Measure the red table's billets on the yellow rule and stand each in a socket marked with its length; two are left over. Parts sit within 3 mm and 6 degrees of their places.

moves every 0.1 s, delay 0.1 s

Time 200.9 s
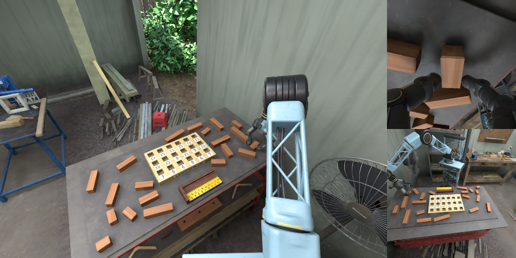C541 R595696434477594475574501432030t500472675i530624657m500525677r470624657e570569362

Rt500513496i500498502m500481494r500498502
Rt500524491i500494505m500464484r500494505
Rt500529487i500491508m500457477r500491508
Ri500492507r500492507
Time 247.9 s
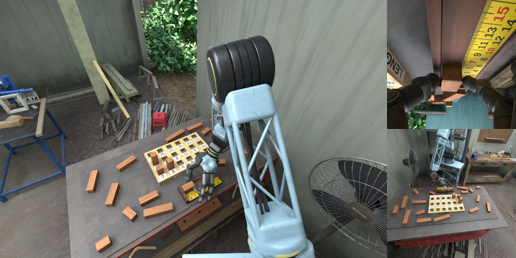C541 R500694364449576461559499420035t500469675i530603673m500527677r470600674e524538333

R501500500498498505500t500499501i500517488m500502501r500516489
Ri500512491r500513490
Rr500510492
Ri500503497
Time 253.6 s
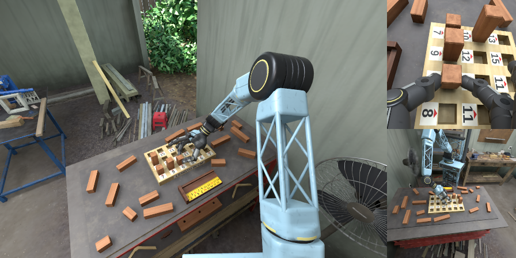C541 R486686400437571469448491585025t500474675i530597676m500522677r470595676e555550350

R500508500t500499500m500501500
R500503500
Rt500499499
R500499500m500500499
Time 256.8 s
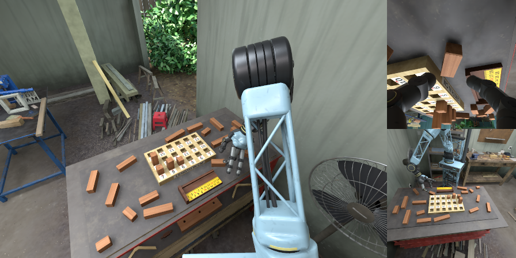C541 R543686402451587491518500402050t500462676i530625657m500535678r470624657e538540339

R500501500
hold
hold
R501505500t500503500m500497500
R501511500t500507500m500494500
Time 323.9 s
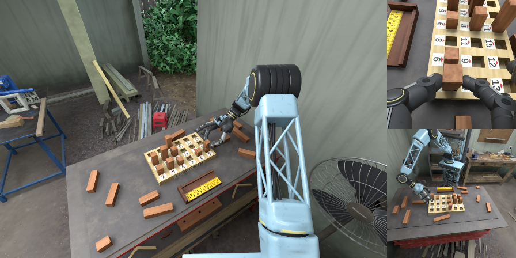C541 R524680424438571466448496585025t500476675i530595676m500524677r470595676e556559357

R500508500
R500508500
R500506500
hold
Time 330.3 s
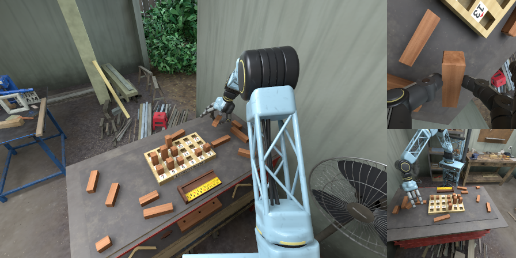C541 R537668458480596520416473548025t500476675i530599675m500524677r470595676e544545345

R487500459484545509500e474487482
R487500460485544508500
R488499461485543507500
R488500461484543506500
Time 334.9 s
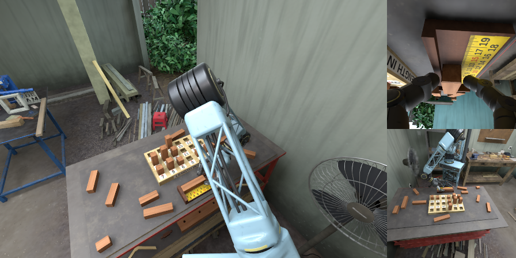C541 R515694373441572463553500415038t500468676i530620661m500530678r470621660e504556343

R500500500r500502498
Rt500502500m500499500
Rt500505500m500495500
R499500500499500501500t500505500
Rt500505500m500495500
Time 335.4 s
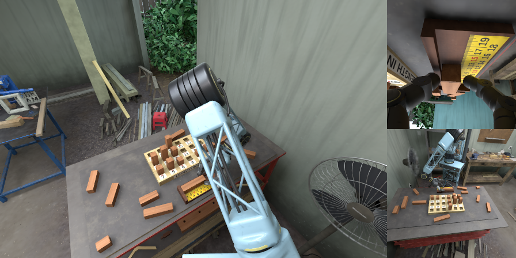C541 R515694373441572463553500415036t500470676i530625657m500529678r470624657e504556343

Rt500505500m500495500
Rt500505499m500493498r500499501
Rt500516494i500497503m500475490r500494505
Rt500526488i500493506m500461480r500493506
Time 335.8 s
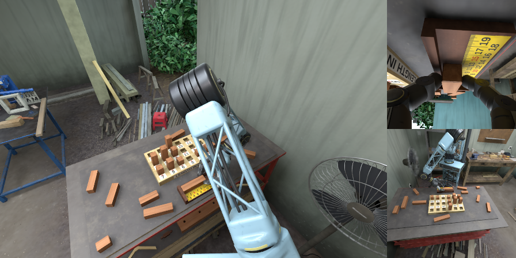C541 R514694373440571463553500415028t500474676i530624657m500525678r470624657e504557343

Rt500526488i500491508m500461480r500492506
R501494500t500526489i500492506m500460481r500492506
R500485502501499501500t500527489i500492506m500458479r500492506
R493465507508492504500t500527488i500494504m500458478r500492505
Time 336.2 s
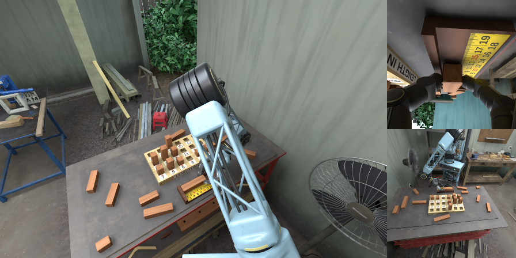C541 R514692373440571463553500415025t500476675i530613667m500524677r470614665e505556343

R483446513515482509500i500498501r500492505e508464469
R470432519524471515500r500492505e511459462
R460429524530463519500i500502498r500492505e514462462
R454427527534459522500r500492505e517466465
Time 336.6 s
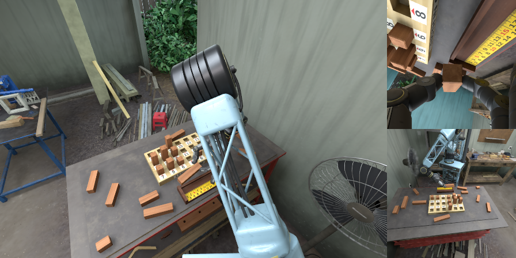C541 R506670379440571463573529438025t500476675i530604673m500524677r470605671e508543332

R454427527535459522500r500492504e517473471
R454429528535459523500e515479478
R454433528535459523500e512487486
R454450528534459522500
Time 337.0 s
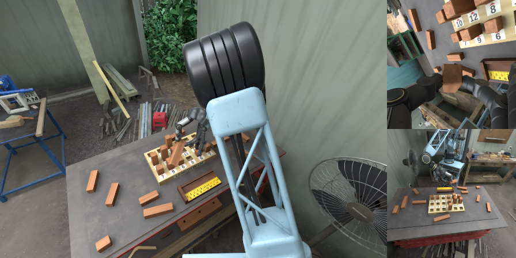C541 R486640391441571463574567511025t500476675i530602674m500524677r470596676e514531319

R456469527533460522500
R457487526532462521500
R459497525531463521500
R461507524530465520500e491518522
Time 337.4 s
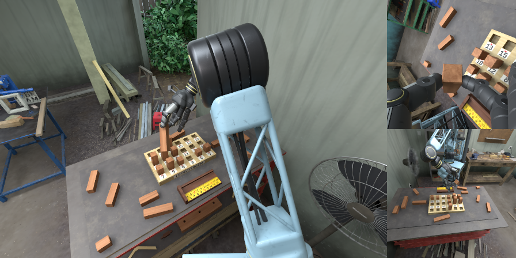C541 R468628401441571462528562574025t500476675i530602674m500524677r470596676e515532320

R462518524529466519500
R463528523528468518500
R465540522526469518500
R467551521525471517500
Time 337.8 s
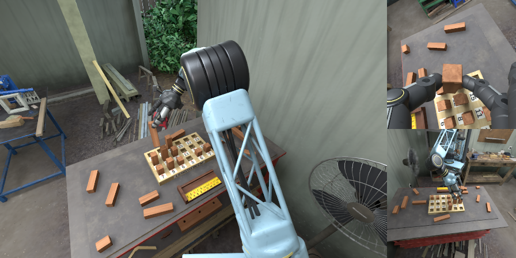C541 R452635411441571462472526592025t500476675i530602674m500524677r470596676e512540330

R476559516518479512500e488533528
R487558508510490506500e488528522
R497545503504497502500e492519514
R501529501
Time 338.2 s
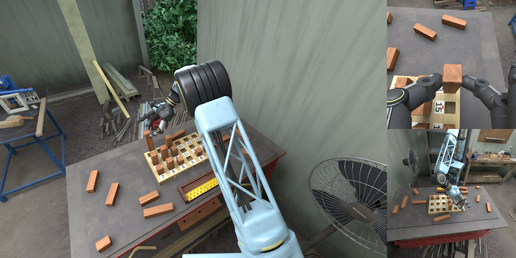C541 R443657416441571462446501584025t500476675i530602674m500524677r470596676e507553341

R501513500
R501505499500501500500
hold
hold
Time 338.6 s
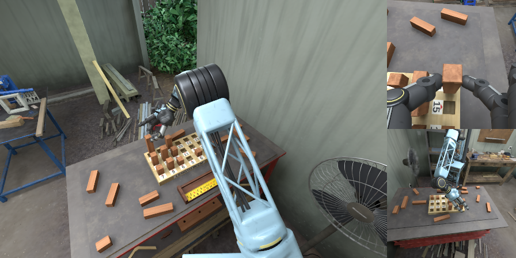C541 R444663416440571462446500584025t500476675i530602674m500524677r470596676e506556344

R497500497501501501500
R495501495501502502500
R496503496
R499504499
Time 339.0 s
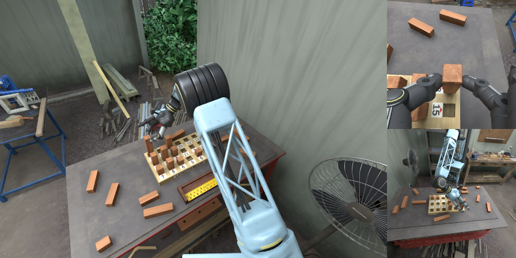C541 R442663415439570464448498585025t500476675i530602674m500524677r470596676e506555343

R500505500
R500505499
R500505500
R500506500
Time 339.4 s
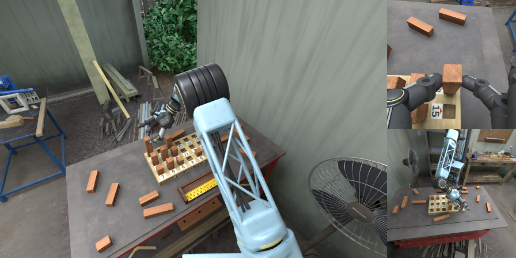C541 R442665415438570464448498585025t500476675i530602674m500524677r470596676e506555343

R501508500
R501509500
hold
hold
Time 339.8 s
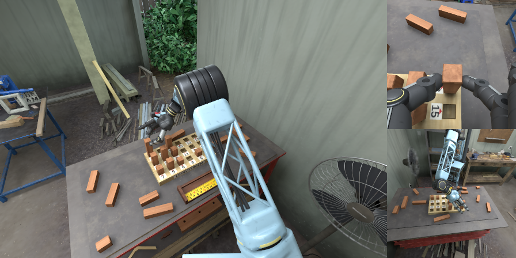C541 R442669415438570464448498585025t500476675i530602674m500524677r470596676e506557344

hold
hold
hold
R500506500t500514495i500503498m500477491
R500512500t500500501i500501500m500499500
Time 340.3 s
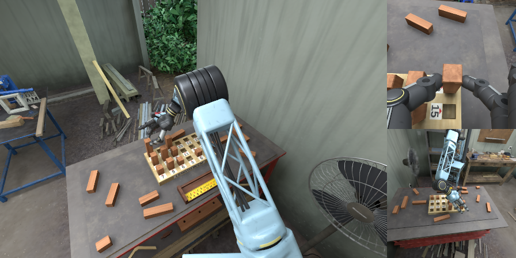C541 R442669415438570464448498585025t500476675i530602674m500524677r470596676e506557345

R500510500t500499500m500501500
hold
R501500499t500500499
R500500500t500499499m500500499r500502499
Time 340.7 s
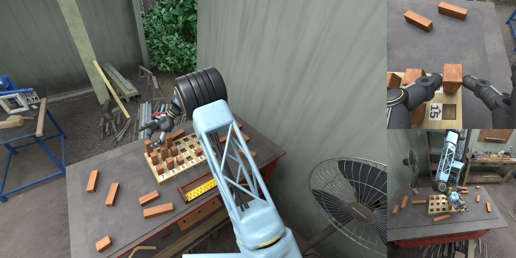C541 R442672415438570464448498585030t500474676i530602674m500527678r470596676e506559346

R500494500t500495500i500505497m500504500r500507497
R501488500t500489500i500513491m500509500r500516491
R503484500t500489500i500515489m500509500r500516490e500493494
R507485502499501498500t500493500i500510493m500506500r500516489
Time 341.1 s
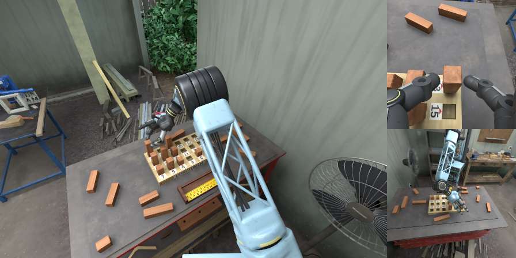C541 R442669415438570464448498585042t500467675i530610669m500532678r470606671e506558345

R521490506497504494500i500511491m500502500r500514490
R538496511494508489500i500508493r500510492
R555499517492511485500r500506495
R562499519491513482500i500503497e504502504
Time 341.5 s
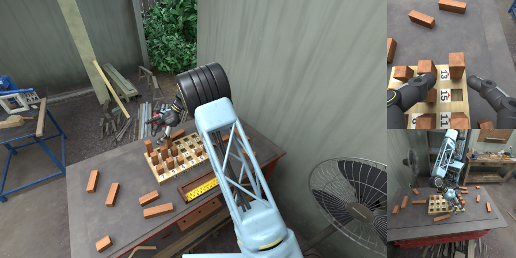C541 R453666418443574464455508589050t500463675i530622659m500536678r470622659e507555344

R565498520491514481500r500505496e502504505
R565499520492515480500i500501499e503506506
R566500520493515480500r500502498e505507508
R566500520493515481500e504510510
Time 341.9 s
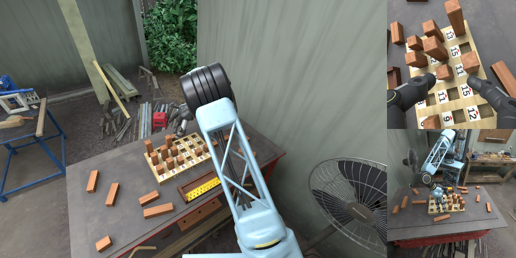C541 R480665427457584465480528594050t500462675i530624657m500536678r470625657e510556346

R566499520494516481500e504511511
R566499521495516480500e505513512
R566500520496516480500e505514513
R566500520497517481500e505516514
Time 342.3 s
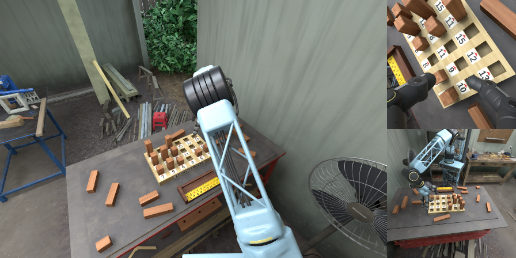C541 R508665435473590466510538592050t500462675i530624657m500536678r470624657e512561350

R565500520498517481500
R565500521498517481500
R566500520499517481500
R566501520500517481500e509523517
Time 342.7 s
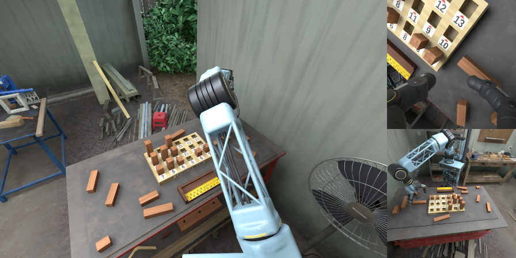C541 R535665444489594468542534584050t500462675i530624657m500536678r470624657e515567356

R566501520501517481500e510525517
R565505520502517481500e512527518
R565517521503517481500e514532520
R562530520504517482500e514538521
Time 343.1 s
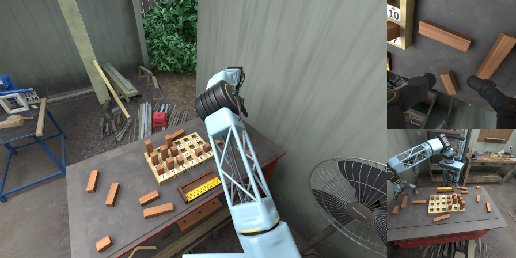C541 R562666452506595470569518570050t500462675i530624657m500536678r470625657e521577364

R551543516503514485500
R537547512503509489500
R520537506502504494500
R507522503502501497500
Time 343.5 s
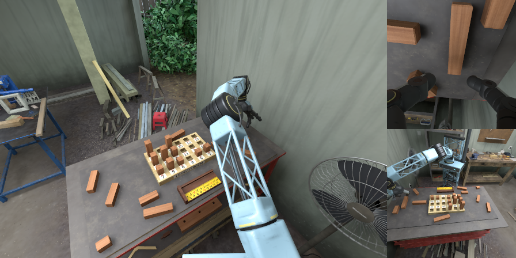C541 R582683458518594471582502557050t500462675i530624657m500536678r470625657e527592372

R501509500
hold
R500500500500500500500
hold
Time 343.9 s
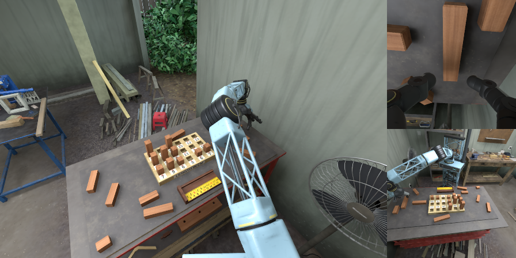C541 R583686458520594472582500557050t500462675i530624657m500536678r470625657e527595373

hold
R500505500t500501500m500499500
R500511499t500504500m500495500
R500519499t500508500m500492500
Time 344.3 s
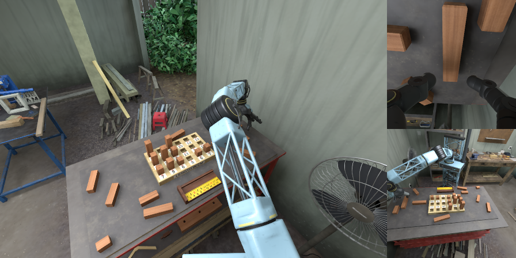C541 R583688458519594472582500557049t500463675i530624657m500535678r470625657e527596373

R500523500t500510500m500490500
R501521500t500511500m500489500
R501516500t500503500i500499501m500495499r500499501
R500507500t500512496i500495504m500481493r500495504
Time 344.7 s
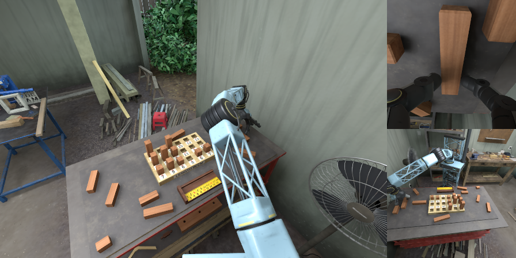C541 R583696458519594472582500557029t500472676i530624657m500525678r470625657e527600374

Rt500522491i500493506m500466484r500493506
Rt500529487i500492506m500458478r500492506
Ri500492506r500492506
R500500500t500529487i500492506m500458478r500492506
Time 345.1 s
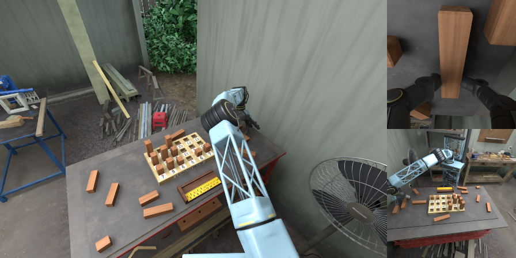C541 R583697458519594472582500557025t500474675i530617663m500522677r470617663e527600374

Ri500492505r500492505
R500499500t500529488i500492505r500492505
R500492499i500492505r500492505
R498482497500502500500i500492505r500492505e495491496
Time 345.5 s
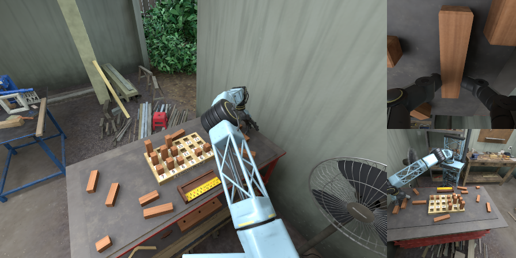C541 R583697458519594472582500557025t500474674i530607669m500522677r470607670e527600374

R490466488502506500500i500492504r500492505e484475489
R479459476503511500500t500528488i500492504r500493503e473461480
R466466461504518501500e462454472
R457483451504524501500e456457467
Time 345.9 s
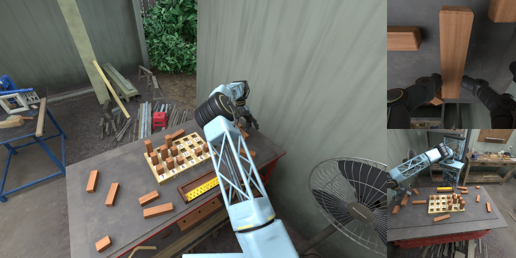C541 R577684451516595473588498547025t500474674i530598675m500523677r470598675e521591370

R453495447504527501500i500498501r500498501e454463465
R452498445503527501500e456467463
R453499444502527501500e459470462
R452500444501527501500e462473461
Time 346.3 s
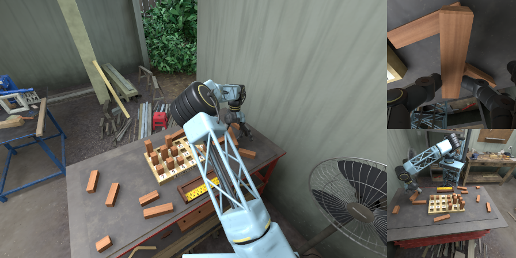C541 R558682430505597475599498512025t500474674i530595676m500523677r470595676e503575355

R452500445500527501500e465475460
R452500445500527502500e468477459
R452500445499527502500e471478458
R452500445498527502500e473479456
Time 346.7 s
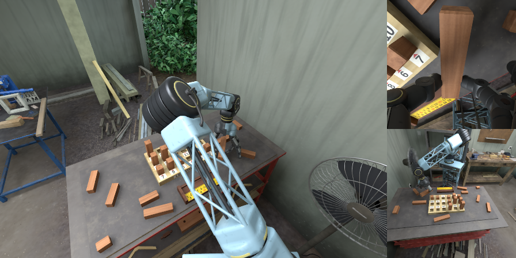C541 R538682407494597477596500473025t500474674i530595676m500523677r470595676e488563338

R452500445497527502500e475480456
R453500445497527503500e477481455
R452500445496527503500e479482453
R453500446495526503500e482484453
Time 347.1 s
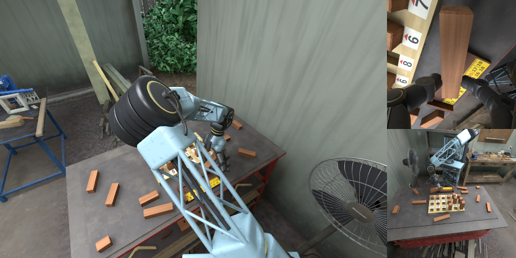C541 R519682384482596479579501439025t500474674i530595676m500523677r470595676e477555320

R456502450495524502500
R463506457495520502500
R475517472496513502500
R488527487498506501500e489513504
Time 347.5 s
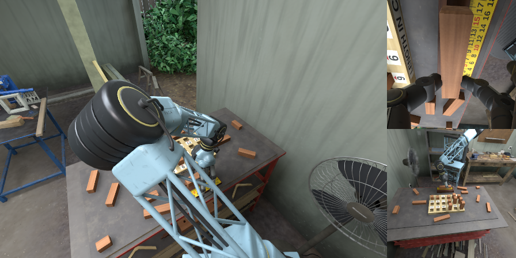C541 R502683365473594481556499417025t500475674i530595676m500523677r470595676e471549302

R497527497499502500500e490517513
R499518499e494512510
R501508500e499506507
Re500502502
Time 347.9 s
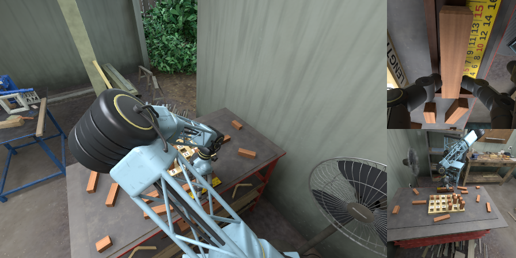C541 R500693363472594480553498415025t500475674i530595676m500523677r470595676e467554304

hold
hold
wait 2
R495501499t500515495m500477491
R491501499501500499500t500501500m500499500
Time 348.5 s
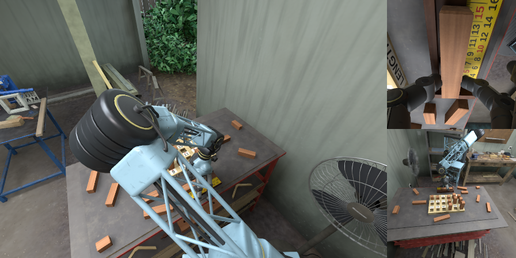C541 R500693363472594480553498415025t500475674i530595676m500523677r470595676e467554304

R493501499t500499500m500501500
hold
R500501500t500499500
Rm500500499
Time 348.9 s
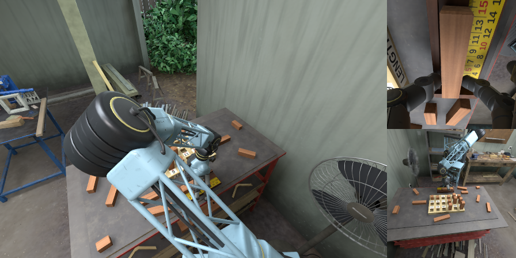C541 R498693363473594481553498415030t500473675i530595676m500525677r470595676e466554302

R502500502499500501500t500497500m500501500
R506500504498500503500m500502500e504504513
R515500509496500507500e507511528
R521501512495501510500t500500499e516513543
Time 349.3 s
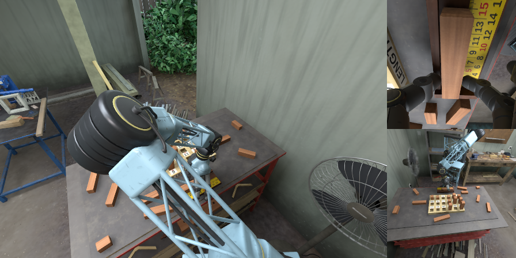C541 R499693364471594480553498415033t500470675i530595676m500526677r470595676e467555305

R526501515494501512500t500499500i500513493m500502500r500513493e520518551
R527501516493500513500i500520489r500517491e519526554
R527502516492500514500t500498501i500520488m500502501r500519488e523528554
R527502516492500514500i500516489r500516489e533523554
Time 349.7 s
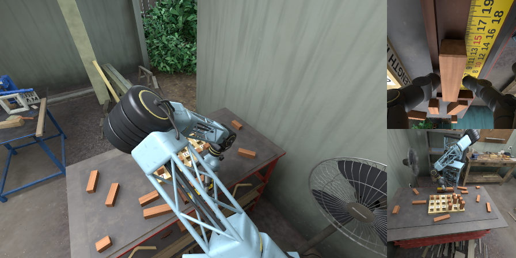C541 R508694369457586473553499415036t500470675i530606670m500528677r470605671e473562323

R528501515492500514500i500510492r500513490e540519551
R521501512494500511500i500507494r500509493e533514538
R512502508497500507500e520510523
R505500502499500503500i500502498r500502498
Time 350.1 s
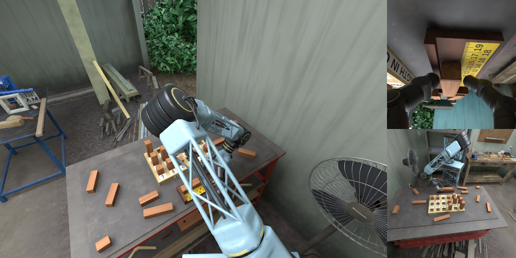C541 R517694375443574464553499415038t500468675i530622659m500530678r470622659e487570343

hold
R500500500i500501499
hold
hold
hold
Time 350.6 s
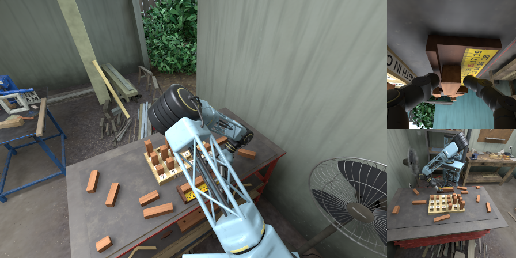C541 R519694376441572463553500415038t500468675i530624657m500530678r470624657e489572345

R499500498500500501500t500502500m500497500
R497499497499500501500t500504500m500495500
Rm500495500
Rt500504501m500495500
Rt500504500m500495500
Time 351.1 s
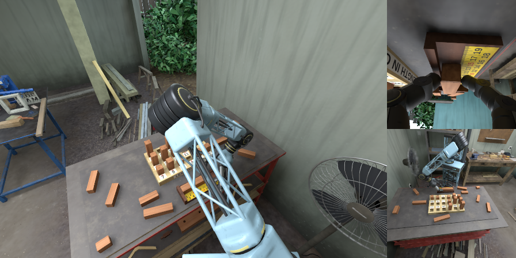C541 R518694375440571463553500415032t500471675i530624657m500526678r470624657e489571345

Rt500504499i500499501m500491498r500499501
Rt500516494i500494505m500475489r500494505
R500499500t500526489i500493506m500461480r500493506
R501494501t500526489i500492506m500461480r500492506
R500484502502499501500t500527489i500492506m500460480r500492506
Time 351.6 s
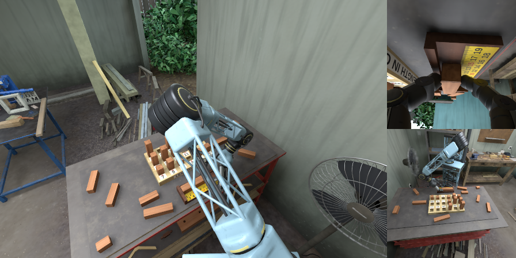C541 R518694375440571463553500415026t500473675i530620661m500522678r470620661e489571345

R494465508508492505500i500492506r500492506e505475484
R485446514515482510500t500527489i500492505m500460479r500492505e507462475
R474434522523471515500i500492505r500492505e512454468
R466429527530464519500t500526489i500492505m500460480r500492505e517453467
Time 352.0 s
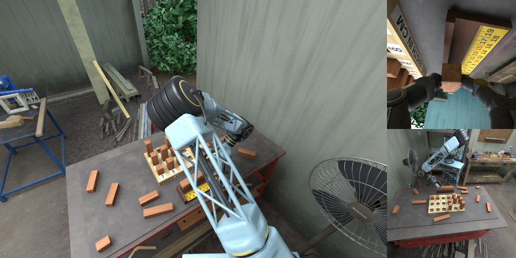C541 R515681378440571463562512423025t500474675i530611668m500522678r470611668e491562339

R462428530533460521500i500492505r500492505e519457468
R461429531534460522500i500492505r500492505e521464474
R461433531534460522500e521472480
R462439531534460522500e518480488
